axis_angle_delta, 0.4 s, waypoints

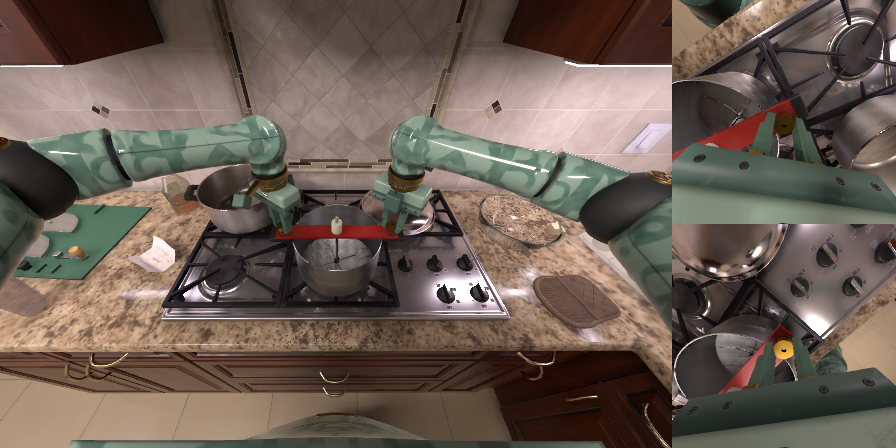R 496 -137 210, 1 1 -100, -58 -81 -1, 24. L 496 130 210, 0 0 -100, 63 77 0, 25. Base. Head 0 45. Camera 112 0 595, 71 0 -71, 0 -100 0

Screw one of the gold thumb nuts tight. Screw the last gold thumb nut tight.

right position: -0.1 -0.1 -0.1; rotation: 0.00 0.01 -1.00 47.7; gripper: 0.0
left position: 0.0 0.2 -0.1; rotation: 0.00 0.00 -1.00 48.2; gripper: 0.0
base: 0.0 0.0 0.0
